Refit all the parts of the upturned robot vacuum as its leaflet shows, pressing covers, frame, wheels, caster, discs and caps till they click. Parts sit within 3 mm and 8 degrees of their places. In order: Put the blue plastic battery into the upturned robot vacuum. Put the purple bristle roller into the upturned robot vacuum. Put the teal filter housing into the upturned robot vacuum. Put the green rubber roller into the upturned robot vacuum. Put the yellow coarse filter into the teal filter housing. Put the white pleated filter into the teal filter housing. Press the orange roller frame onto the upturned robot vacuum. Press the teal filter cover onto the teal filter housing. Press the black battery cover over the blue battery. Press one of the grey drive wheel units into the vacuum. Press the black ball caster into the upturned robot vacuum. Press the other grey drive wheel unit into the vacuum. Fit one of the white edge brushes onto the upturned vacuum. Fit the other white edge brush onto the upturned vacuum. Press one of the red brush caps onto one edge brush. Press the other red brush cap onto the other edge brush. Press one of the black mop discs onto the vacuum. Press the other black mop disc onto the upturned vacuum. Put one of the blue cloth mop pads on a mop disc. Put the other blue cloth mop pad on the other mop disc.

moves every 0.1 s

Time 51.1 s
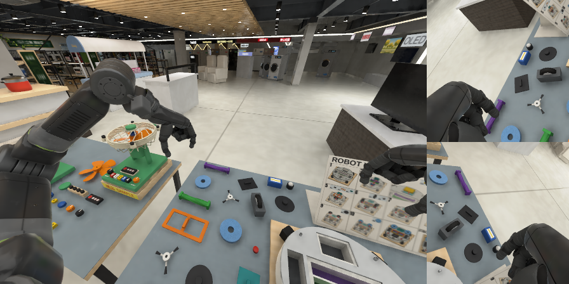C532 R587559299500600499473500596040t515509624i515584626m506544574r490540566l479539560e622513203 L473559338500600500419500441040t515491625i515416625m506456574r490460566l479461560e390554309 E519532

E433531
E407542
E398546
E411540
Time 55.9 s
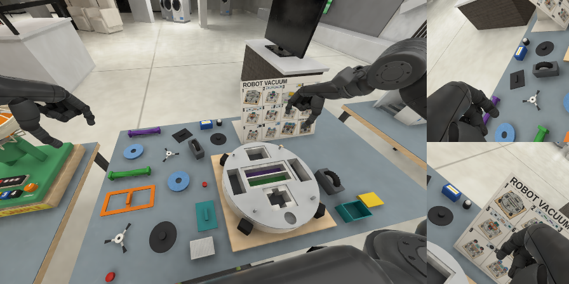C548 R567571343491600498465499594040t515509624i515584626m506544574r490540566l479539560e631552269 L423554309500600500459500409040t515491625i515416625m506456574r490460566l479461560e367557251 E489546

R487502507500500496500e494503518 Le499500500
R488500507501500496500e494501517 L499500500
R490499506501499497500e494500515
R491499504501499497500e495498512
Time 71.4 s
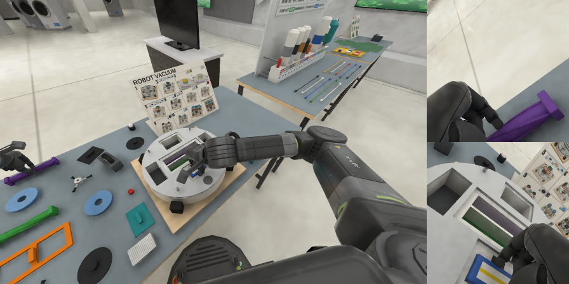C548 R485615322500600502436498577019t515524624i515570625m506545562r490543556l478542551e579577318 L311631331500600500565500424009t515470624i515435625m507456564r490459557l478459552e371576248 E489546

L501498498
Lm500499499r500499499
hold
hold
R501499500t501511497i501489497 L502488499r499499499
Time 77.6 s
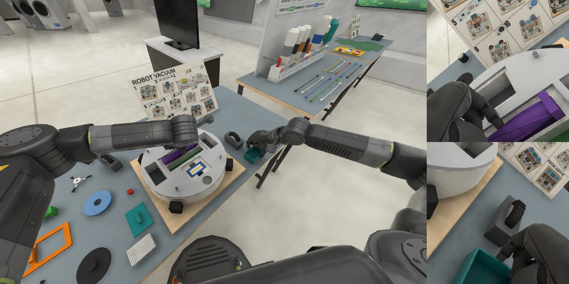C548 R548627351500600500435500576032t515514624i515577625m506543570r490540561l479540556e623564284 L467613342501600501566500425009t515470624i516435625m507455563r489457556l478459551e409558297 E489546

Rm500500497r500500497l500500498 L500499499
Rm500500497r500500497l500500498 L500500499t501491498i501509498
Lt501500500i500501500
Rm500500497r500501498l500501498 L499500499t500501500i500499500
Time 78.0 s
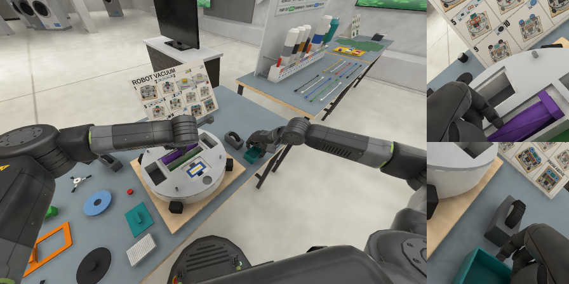C548 R548627351500600500435500576031t515514624i515577626m506543566r490540559l479540554e623564284 L467613342501600500566500425011t515471625i516434626m507455563r489457556l478459551e409559297 E489546

Lt500501500i500499500
R499493499 Lt500502500i500498500
R498483499m500501498r499501499l500501498 Lt500507500i500494500m500501504r500502502l500501502
R491473499 L499493498t500505500i500496500m500500506r500502506l501502505
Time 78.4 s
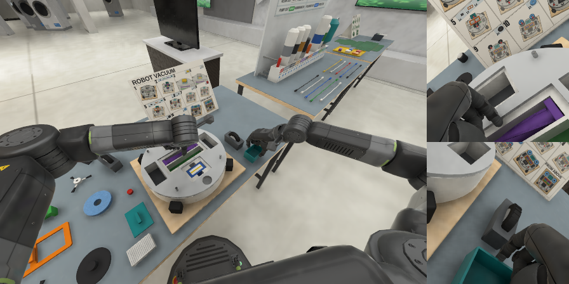C548 R547623351500600500435500576032t515514624i515577626m506544564r490541557l478541551e623563284 L467613342501600500566500425017t515475625i516430626m507456565r490459557l478459552e409559297 E489546

R479467500 L499482498t500508500i500493500m500500506r500501505l500501504e500485501
R466463502499500500500m500501499r500501499 L491475495m500500506r500500503e493472498
R457460502e478497531 L477473488m499501505r500500502l500500502e479472490
R452464502e472496536 L462480480e465483480
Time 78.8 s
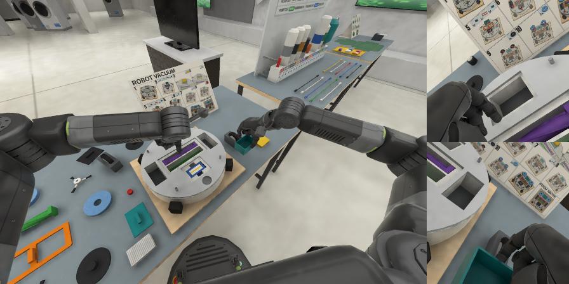C548 R533608352500600499435501576032t515514624i515577626m506545562r490542556l478541551e618563292 L461604339501600501566500425025t515481625i516424626m506456573r490459562l478460556e404550295 E489546

R447469502 L451488475m500500502r500500502e457491471
R444480502499500500500 L446496472500501500500r500500502l501500502e453497463
R440489503499500500500 L444498471r500500502e451499455
R439497503 L445501470r500500502e455501451
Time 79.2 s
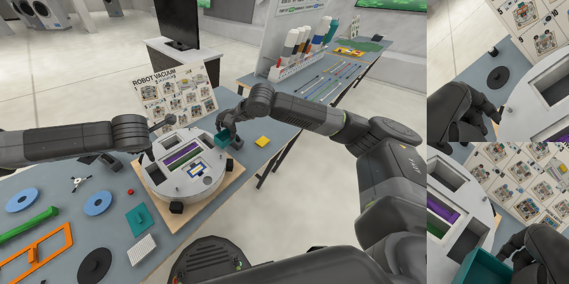C548 R509602354500600497435502576032t515514624i515577626m506545562r490542556l478541551e602563309 L439603328501600501565500424026t515481625i516424626m506456574r490459564l479460558e385548280 E489546

R438498503499500500500 L445503470499500501500r500500502l500500501e459502447
R438498502 L445505470e461503440
R439498503500500500500 L446506471e467507436
R439498502500500500500 L446508471500501500500
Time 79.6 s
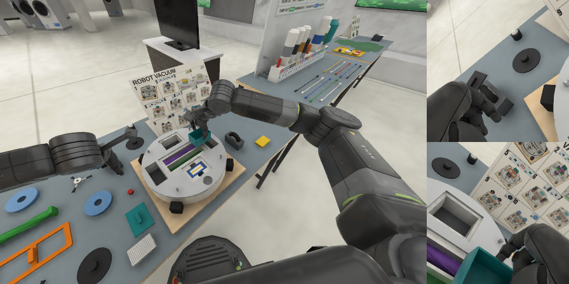C548 R483601356501600496435504576032t515514624i515577626m506545562r490542556l478541551e579563321 L416605316500600501565500424026t515481625i516424626m506456574r490459566l478460559e369550255 E489546

R441499502499500500500 L446508471
R445498503 L446508471
R452499503 L446508471
R462500502500500501500 L447508471499500501500
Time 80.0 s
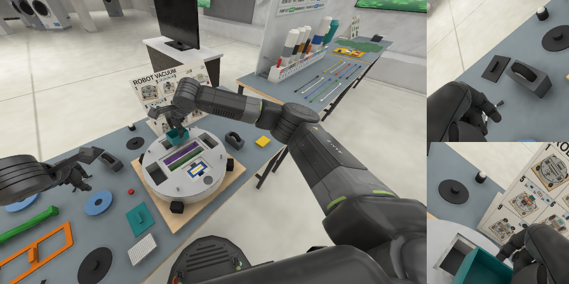C548 R461601357501600494435505575032t515514624i515577626m506545562r490542556l478541551e556563325 L393609304501600500564500424026t515481625i516424626m506456574r490459566l478460559e363552224 E489546

R472503502 L447507471
R483504501 L448507472500501501500
L448507472
R500500500 L447508471e514500455
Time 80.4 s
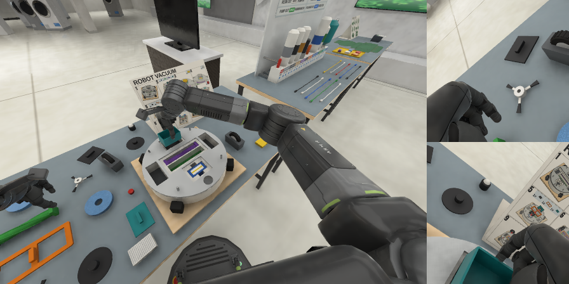C548 R455603358501600494435505575032t515514624i515577626m506545562r490542556l478541551e548564325 L370613293500600500563500423026t515481625i516424626m506456574r490459566l478460559e366551200 E489546

L446507471500500500500e514501462
L451507474
L456508476
L466511481
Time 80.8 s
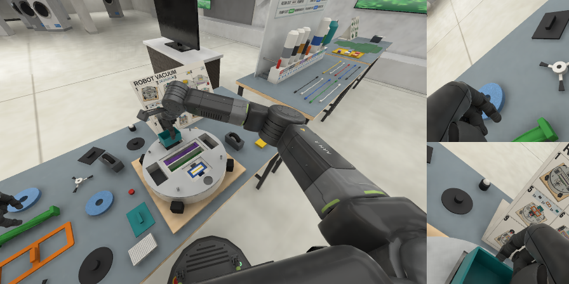C548 R455604358501600495435505575032t515514624i515577626m506545562r490542556l478541551e548564325 L350618283500600500563500423026t515481625i516424626m506456574r490459566l478460559e371551188 E489546

L477511488
L488509493
Rt502519497r500501500 L496504497
L500500499
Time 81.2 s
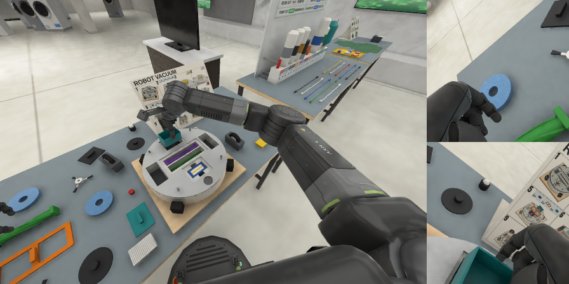C548 R455603358501600495435505575032t515514624i515577626m506545562r490543556l478541551e548564325 L345621280500600500563500423026t515481625i516424626m506456574r490459566l478460559e372550186 E489546

L501499500
hold
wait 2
R502498500 L503498501
R503498500 L503498502
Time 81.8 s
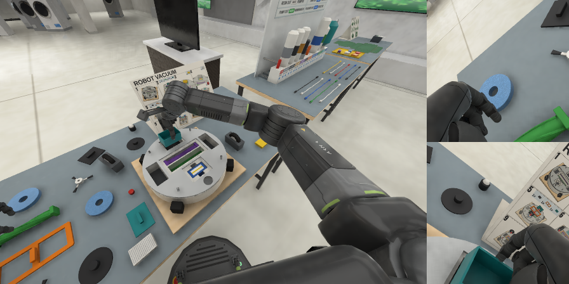C548 R455603358501600495435505575032t516514624i515577626m506545562r490543556l478541551e548564325 L345621280500600500564500423026t515481625i516424626m506456574r490459566l478460559e372550186 E489546

hold
hold
hold
R500507500500500499500 L503509497500501500500
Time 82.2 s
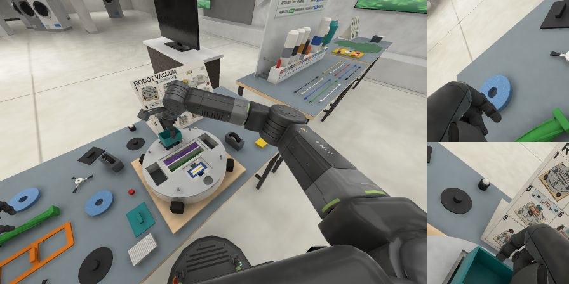C548 R455603358501600495435504575032t516514624i515577626m506545562r490543556l478541551e548564325 L345621281500600500564500423026t515481625i516424626m506456574r490459566l478460559e371550187 E489546

R500513499 L506519495
R500513499 L505521496
R501508500 L502517498t500497500i500504500e499505502
R502504501e499499501 L501513499t500495500i500506500e499505503
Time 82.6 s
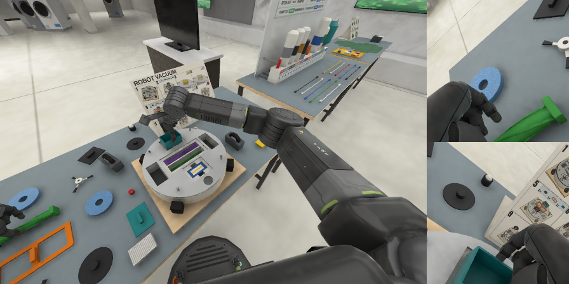C548 R455608358502600495435505575032t516514624i515577626m506545562r490543556l478541551e548566325 L346628279500600500563500422025t515481625i516425626m506456574r490459566l478460559e371550187 E489546

R502501502 L501510500t500495500i500506500
R501498503 L501505501t499495500i499507500
R501501502 Lt499495500i499507500
R501500500502500500500 Lt500495500i500507500
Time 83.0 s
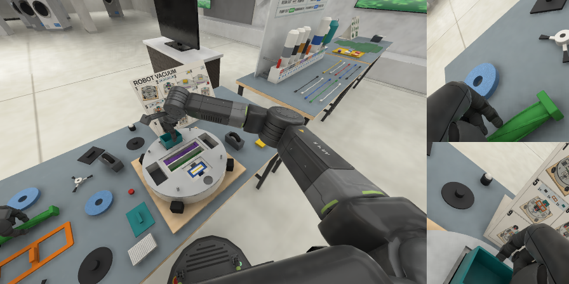C548 R455608359502600495435505575032t516514624i515577626m506545562r490543556l478541551e548565325 L346632279500600500563500422015t515474625i515433626m507456574r490459566l478460559e370551188 E489546

R501501498504500501500 L501499499t500495500i501508500
R501503498504500501500 Lt501497499i501506498
R502505498503500500500 Lt501490497i502512496m500500498r500500498l501500499
R501506498502500500500 Lt502483495i503517494m500500497r500500497l501500497
